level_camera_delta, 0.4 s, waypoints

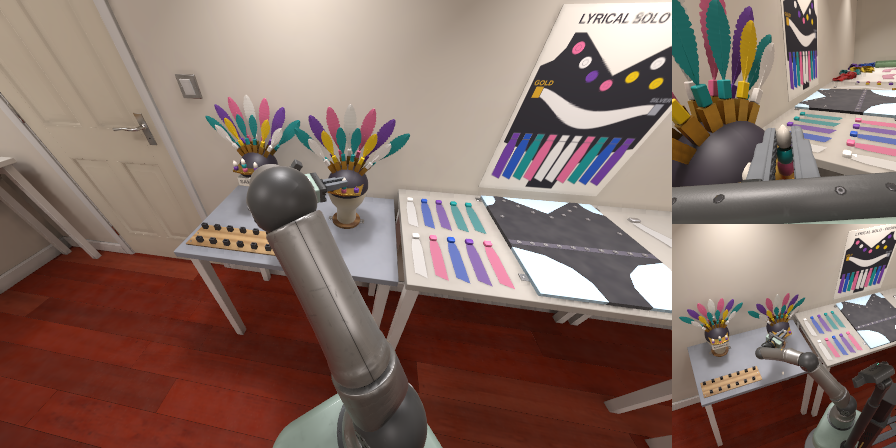R 21 365 648, 93 0 35, 35 0 -93, 14. Base. Head -27 40. Camera 612, 0 64 77, 100 0 0

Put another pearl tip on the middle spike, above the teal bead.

R500500500500500501515 B500500500
